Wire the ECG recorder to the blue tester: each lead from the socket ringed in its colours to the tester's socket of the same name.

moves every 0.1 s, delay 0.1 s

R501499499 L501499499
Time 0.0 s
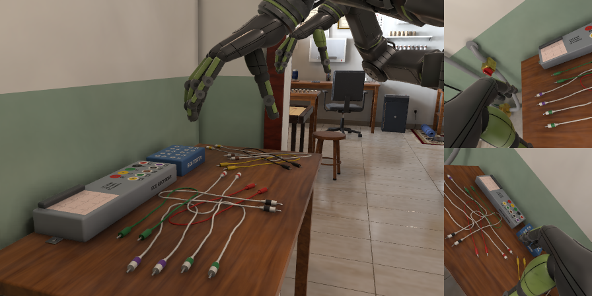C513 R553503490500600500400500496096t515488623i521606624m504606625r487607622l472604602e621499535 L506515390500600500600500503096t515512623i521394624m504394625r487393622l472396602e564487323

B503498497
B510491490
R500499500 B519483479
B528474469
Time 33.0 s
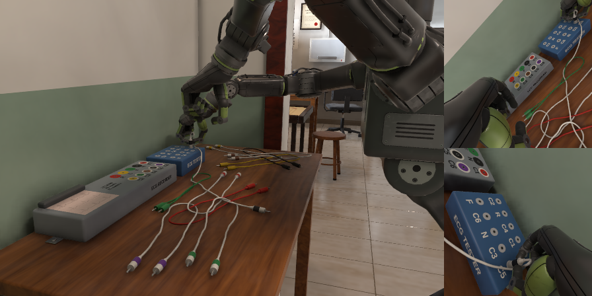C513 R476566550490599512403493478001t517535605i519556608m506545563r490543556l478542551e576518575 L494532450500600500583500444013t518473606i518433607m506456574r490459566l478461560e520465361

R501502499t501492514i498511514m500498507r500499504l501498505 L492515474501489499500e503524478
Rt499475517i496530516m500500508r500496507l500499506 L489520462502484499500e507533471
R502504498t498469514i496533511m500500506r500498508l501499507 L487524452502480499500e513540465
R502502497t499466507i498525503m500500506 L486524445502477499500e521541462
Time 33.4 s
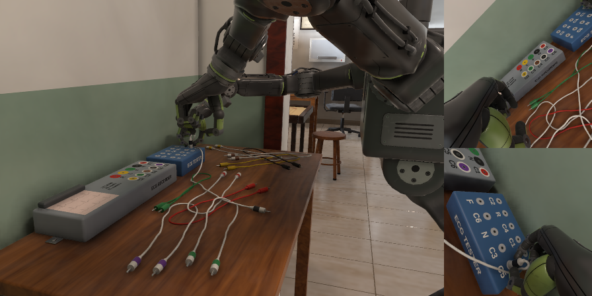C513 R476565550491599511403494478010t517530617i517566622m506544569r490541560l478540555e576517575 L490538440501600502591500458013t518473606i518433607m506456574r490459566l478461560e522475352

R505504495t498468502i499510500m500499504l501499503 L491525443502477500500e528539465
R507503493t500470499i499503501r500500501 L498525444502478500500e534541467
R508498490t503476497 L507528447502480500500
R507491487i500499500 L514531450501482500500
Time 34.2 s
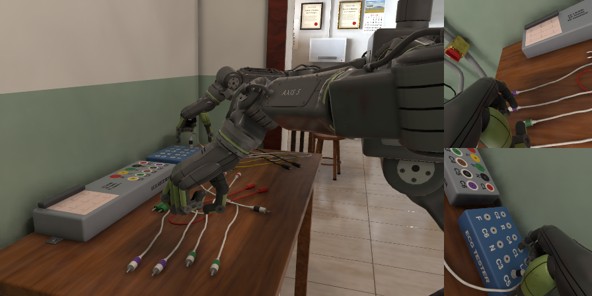C513 R479558542492599512403494478064t516488622i515590625m506543575r490540566l479539560e575515575 L492563397499600509599500513013t518473606i518433607m506456574r490459566l478461560e551505327

R504477495t499510501 L502518496
R505478493499500500500 L501511499
R505478490498501501500 L501505501
R506479484497502502500 L501501501
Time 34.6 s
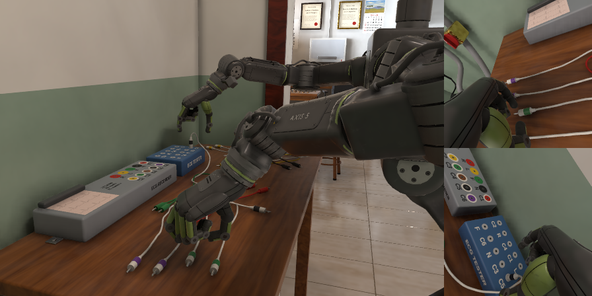C513 R480549539492599512403494478049t515502624i515590625m506543575r490540566l479539560e575512575 L493572394499600509599500516013t518473606i518433607m506456574r490459566l478461560e552506327

R507481472493503503500e497495499
R507483459488504505500t500502499i500497496e496499498
R508486447484506507500t501508493i501488482e494506496
R509487439482508508500t501512484i501489483
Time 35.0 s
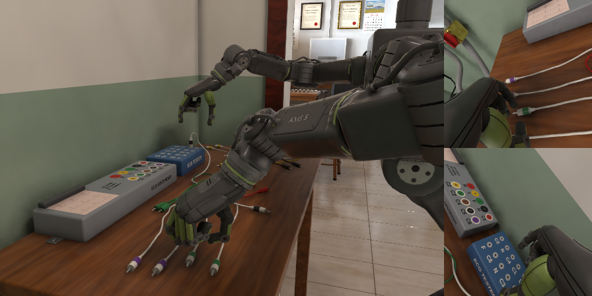C513 R483541527487599502402487483048t515503624i515589624m506543575r490540566l479539560e574510575 L493573394499600509599500516013t518473606i518433607m506456574r490459566l478461560e552506327

R509488436481508509500t500510484i501491488
R509489435480508509500t500509489i501490497
R509489436480508509500t501510496i502489500 L501499500
R510488437480508509500t501506499i501495500e474522472
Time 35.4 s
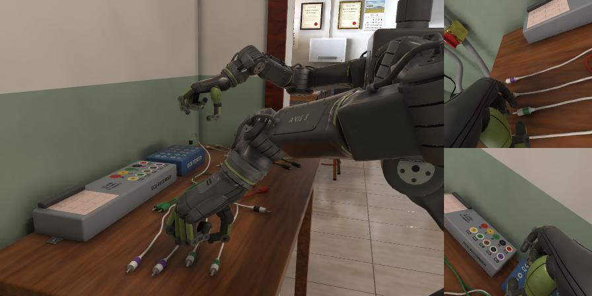C513 R486536499474594477404473500027t516517608i516574608m506543575r490540566l479539560e568517570 L493573394499600509599500516013t518473606i518433607m506456574r490459566l478461560e552506327

R509490442482508508500i500497500
R508491449484506507500
R506493463488504505500
R504496478493503503500t500503500i500499500
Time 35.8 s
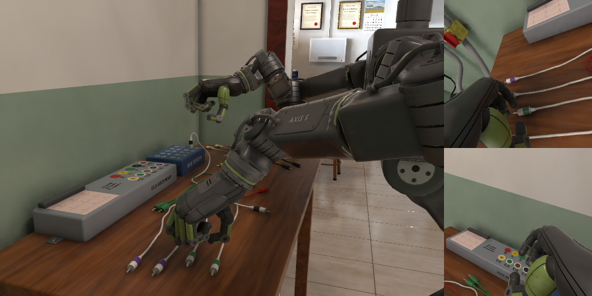C513 R489531472460581458409464519017t517523607i517567608m506543575r490540566l479539560e557527557 L493573394499600509599500516013t518473606i518433607m506456574r490459566l478461560e552506327

R502498491t500504500
R502499498t500501499i501498499
R501499501499500500500t500504498i501494498m500500497r500500498l500500498
Rt500501499i500498499m500500499r500501500l500500499
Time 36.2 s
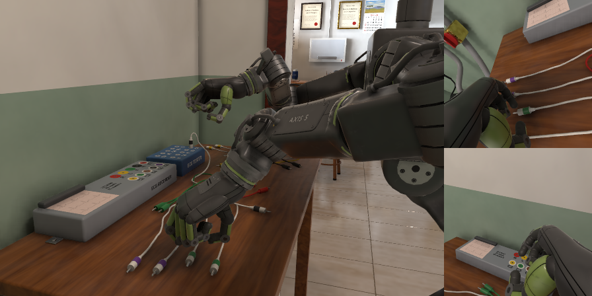C513 R489530466456577454410463524014t517526607i517566608m506543575r490540566l479539560e554530552 L493573394499600509599500516013t518473606i518433607m506456574r490459566l478461560e552505327

Rt500505499i500497499m500500498r500501498l500500498
Rt500500501i499504501m500500502r500500501l500500501
R501500501 L501499501
Rt500498501 L501498502
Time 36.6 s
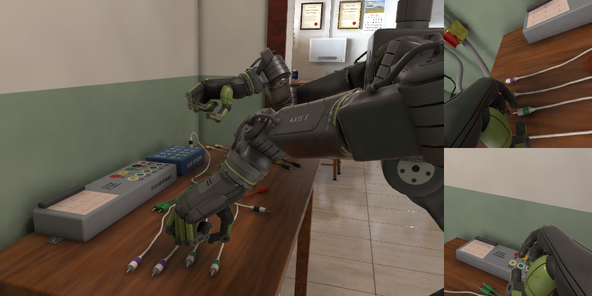C513 R489530466456577453410464524009t517529605i518563606m506543573r490541564l478539558e554530552 L493573394499600509599500516013t518473606i518433607m506456574r490459566l478461560e552505327

Rr500500501
hold
hold
L498502499500499500500
L495505498500497500500
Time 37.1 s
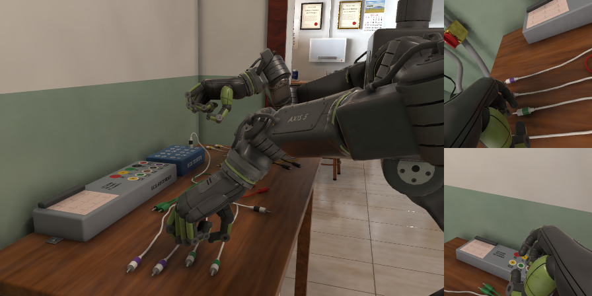C513 R489531466456577453410464524012t517528606i517567607m506543575r490540566l478539560e555530552 L493572395499600509599500516013t518473606i518433607m506456574r490459566l478461560e551505327

L493508496499496500500
L491510495499495500500
L492511496500496501500
L495511497500497501500
